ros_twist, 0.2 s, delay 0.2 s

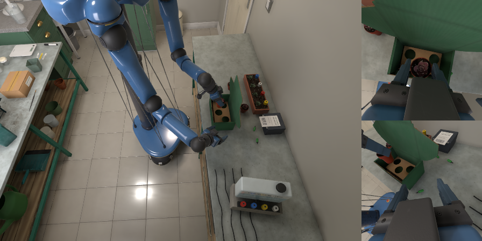R 609 -172 160, 24 78 -57, 96 -29 0, 78. L 530 38 168, 43 26 -87, 52 -85 1, 55. Base. Camera 700 -716 1161, -28 44 -85, 88 48 -4

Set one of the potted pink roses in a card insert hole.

right_twist: {linear: {x: 0.000, y: 0.000, z: 0.000}, angular: {x: 0.00, y: 0.00, z: 0.00}}
right_gripper: {position: 0.078}
left_twist: {linear: {x: 0.014, y: -0.015, z: -0.063}, angular: {x: 0.00, y: 0.00, z: -0.13}}
left_gripper: {position: 0.052}
cmd_vel: {linear: {x: 0.000, y: 0.000}, angular: {z: 0.00}}
